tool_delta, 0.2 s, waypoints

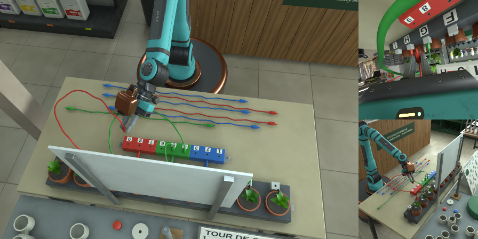R -214 883 460, -49 53 -69, 82 0 -58, 15. Camera 1023, -2 87 48, 100 2 0

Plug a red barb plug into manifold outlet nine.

R536504538497497499485
